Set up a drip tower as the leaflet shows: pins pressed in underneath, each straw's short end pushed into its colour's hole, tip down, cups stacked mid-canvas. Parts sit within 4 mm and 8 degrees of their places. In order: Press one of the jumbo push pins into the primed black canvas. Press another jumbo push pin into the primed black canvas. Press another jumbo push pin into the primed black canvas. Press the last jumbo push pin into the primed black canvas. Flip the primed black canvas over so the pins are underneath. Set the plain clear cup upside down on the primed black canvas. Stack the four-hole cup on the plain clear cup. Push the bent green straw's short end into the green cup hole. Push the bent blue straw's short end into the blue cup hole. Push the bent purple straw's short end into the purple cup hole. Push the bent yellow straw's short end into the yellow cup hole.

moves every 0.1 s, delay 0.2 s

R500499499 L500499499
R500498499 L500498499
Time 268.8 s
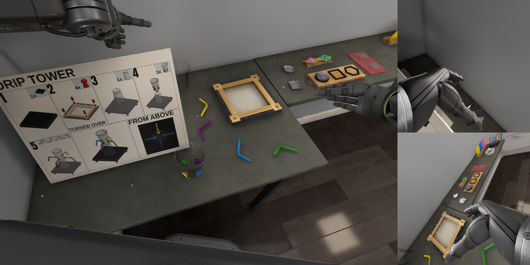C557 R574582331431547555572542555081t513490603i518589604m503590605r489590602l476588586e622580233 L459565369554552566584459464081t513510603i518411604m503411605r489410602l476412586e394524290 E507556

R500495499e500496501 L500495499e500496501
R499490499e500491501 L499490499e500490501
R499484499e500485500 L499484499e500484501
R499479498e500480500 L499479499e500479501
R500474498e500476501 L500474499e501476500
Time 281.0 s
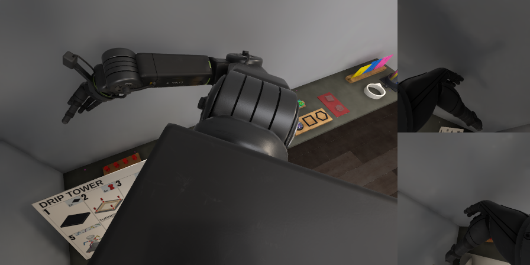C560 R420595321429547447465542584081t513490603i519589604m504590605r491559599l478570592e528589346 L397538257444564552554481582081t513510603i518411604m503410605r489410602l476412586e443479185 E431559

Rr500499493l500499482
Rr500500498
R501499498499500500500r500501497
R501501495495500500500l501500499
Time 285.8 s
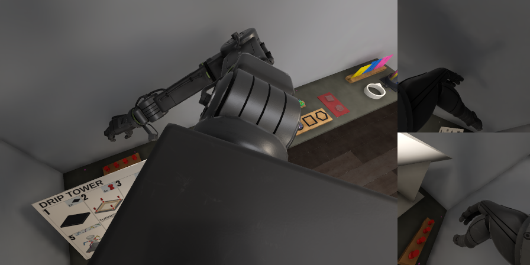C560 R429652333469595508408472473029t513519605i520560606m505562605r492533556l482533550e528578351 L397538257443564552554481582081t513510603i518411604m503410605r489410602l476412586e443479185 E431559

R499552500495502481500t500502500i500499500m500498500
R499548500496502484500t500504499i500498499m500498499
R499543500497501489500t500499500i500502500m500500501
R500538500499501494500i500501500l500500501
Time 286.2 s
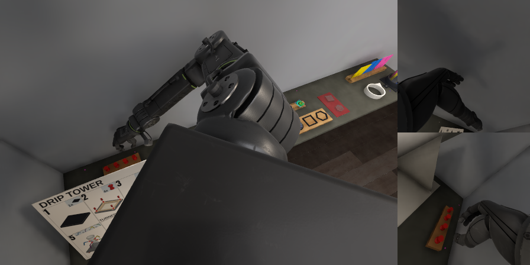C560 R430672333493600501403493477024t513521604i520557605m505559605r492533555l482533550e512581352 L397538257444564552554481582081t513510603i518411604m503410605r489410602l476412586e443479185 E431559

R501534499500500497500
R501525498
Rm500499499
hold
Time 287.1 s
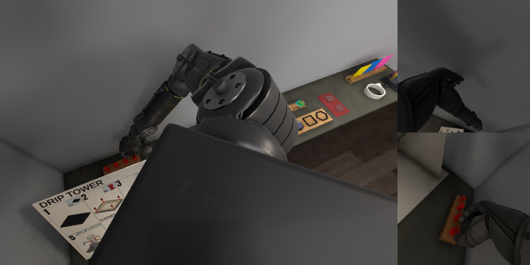C560 R430688333501600500403500477025t513520604i520558605m505558605r492533555l482533550e498586347 L397538257444564552554481582081t513510603i518411604m503410605r489410602l476412586e443479185 E431559

R501516499t500502500i500498500m500498500
R501511499t500504500i500496500m500496500
R501505499i500496500
Rt500504500i500496500m500496500
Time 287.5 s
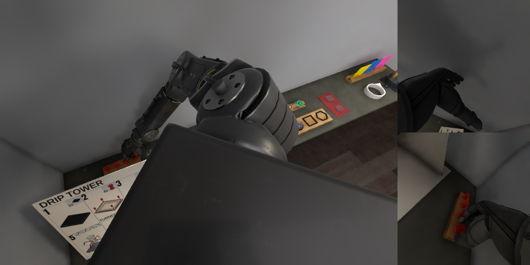C560 R430694333501600499403500477023t513521604i520557605m505557605r492533555l482533550e495589344 L397538257444564552554481582081t513510603i518411604m503410605r489410602l476412586e443479185 E431559

Rt500503500i500496500m500496500
Rt500503500i500496500m500496500
Rt500503500i500495500m500496500
Rt500503500i500495500m500496500
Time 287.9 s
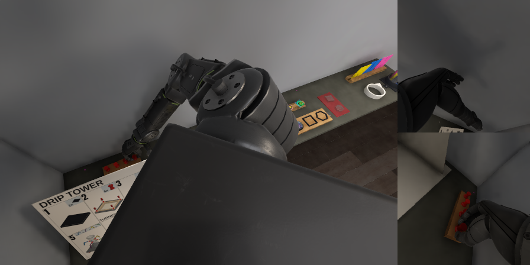C560 R430695333501600500403500477014t513526604i520552605m505552605r492533555l482533550e494590344 L397538257444564552554481582081t513510603i518411604m503410605r489410602l476412586e443479185 E431559

Rt500503500i500495500m500495500
Rt500504500i500495500m500495500
Rt500501500i500499500m500499500
Rt500506498i499498498m500498498l500500499
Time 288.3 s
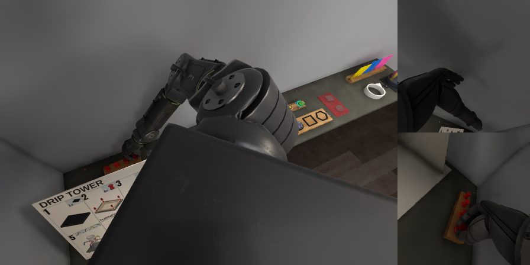C560 R430695333501600500403500477007t513528604i520547606m505548606r492533555l482533550e494590344 L397538257444564552554481582081t513510603i518411604m503410605r489410602l476412586e443479185 E431559

Rt501512496i499496498m500496497r500500498l500500498
Rt501514495i499494497m500494496l501500498
R501497498t501512496r500500497l501500498
R501490498i498493497m499493497l501500498
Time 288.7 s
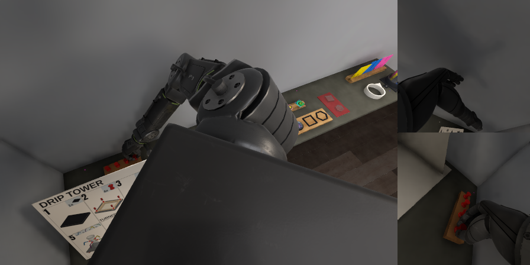C560 R430695333501600500403500477005t513530604i520547605m505548605r492533554l482533549e494590344 L397538257444564552554481582081t513510603i518411604m503410605r489410602l476412586e443479185 E431559

R502480499i498494498r500500498
R506469501501500502500r500500498l500500498
R513462504501499505500
R527460510503497509500r499500498l500500498
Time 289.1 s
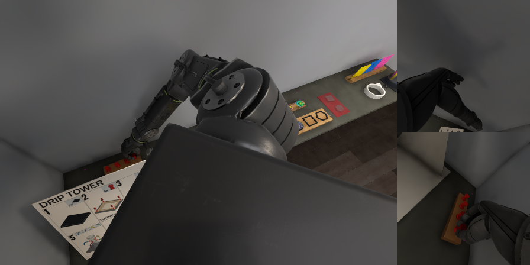C560 R430690333500600500403500477004t513530604i520546605m505547605r492533552l483533547e496588345 L397538257444564552554481582081t513510603i518411604m503410605r489410602l476412586e443479185 E431559

R539462516505495514500
R548465521507495517500r500501498l500501498
R551467522507495518500
R553469523506496518500
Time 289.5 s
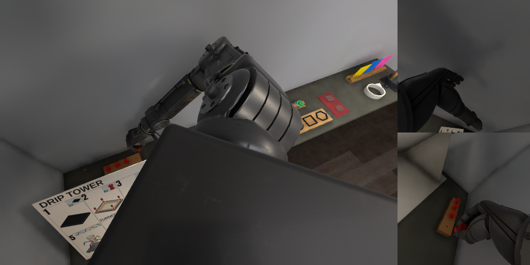C560 R439677338488599504404490473004t513530604i520546605m505547605r492533549l482533545e515584350 L397538257444564552554481582081t513510603i518411604m503410605r489410602l476412586e443479185 E431559

R554471522504497519500e554476494
R556475521501500520500t500512496r499501499l500501499
R557478521498504521500
R559482520494508522500
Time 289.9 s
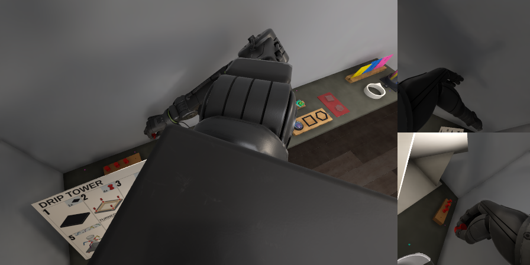C560 R457666346467594509410471468004t513530604i520546605m505547605r492534548l482534544e539578349 L397538257444564552554481582081t513510603i518411604m503410605r489410602l476412586e442479185 E431559

R561486518492510521500
R563493515491510517500
R563502511492508509500m500494497r500501499
R560513505493503498500
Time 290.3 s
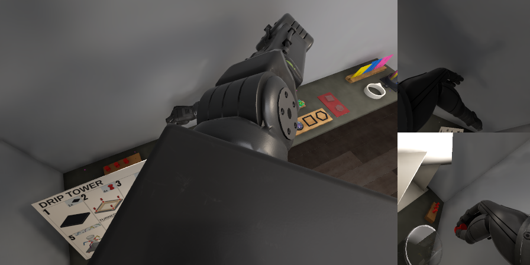C560 R477660352445583506418447479004t513530604i520546605m505547605r491535547l482535543e548569348 L397538257444564552554481582081t513510603i518411604m503410605r489410602l476412586e443479185 E431559

R555523500496499487500
R547530495498495478500
R540534492500492473500
R536535491500491471500
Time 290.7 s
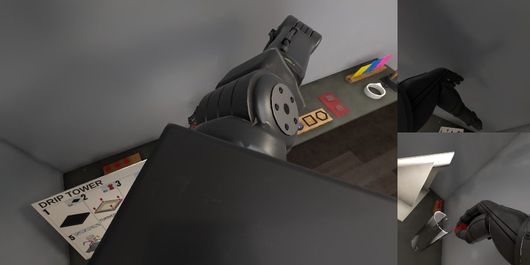C560 R497665354449586501415449485004t513530604i520546605m505547605r491536547l482535543e551568346 L397538257444564552554481582081t513510603i518411604m503410605r489410602l476412586e442479185 E431559

R533535491500491472500
R526533493501493477500
R519531495501494483500
R511529497501497490500
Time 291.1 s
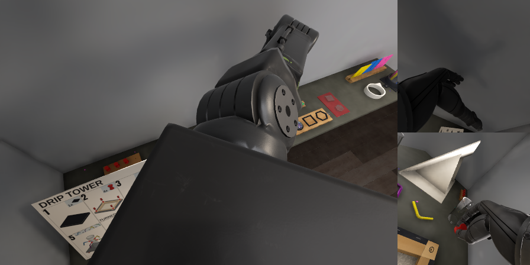C560 R510678351480598497405480475004t513530604i520546605m505547605r491536547l482535543e550568347 L397538257444564552554481582081t513510603i518411604m503410605r489410602l476412586e442479185 E431559

R505526498
R502517498
R500508498
R500501499500500500500
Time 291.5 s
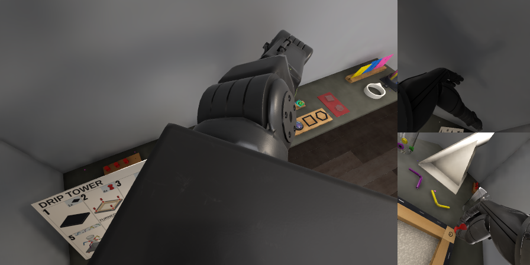C560 R514689351492600497404491472004t513530604i520546605m505547605r491536547l482535543e550575344 L397538257444564552554481582081t513510603i518411604m503410605r489410602l476412586e442479185 E431559

hold
hold
R501502498502500498500
R501505498503500497500
R501507498503500497500
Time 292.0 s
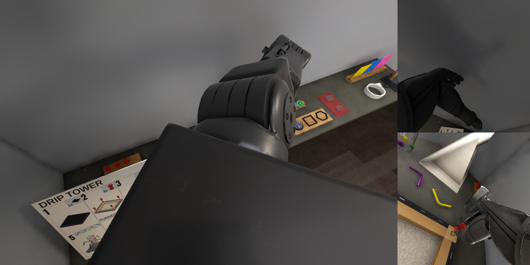C560 R514690351492600497404491472004t513530604i520546605m505547605r491536547l482535543e550578343 L397538257444564552554481582081t513510603i518411604m503410605r489410602l476412586e442479185 E431559

R500508498
R501508498
R500508499
R501508499
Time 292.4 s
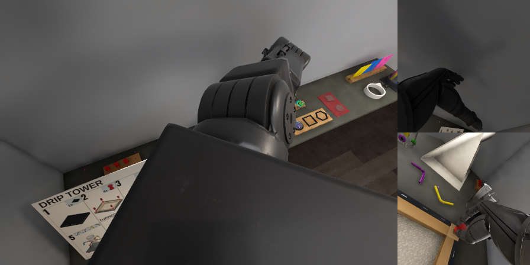C560 R515693350495600500404495471004t513530604i520546605m505547605r491536547l482535543e549579343 L397538257444564552554481582081t513510603i518411604m503410605r489410602l476412586e442479185 E431559

R501510499
R501511499
R501512499
R502511499
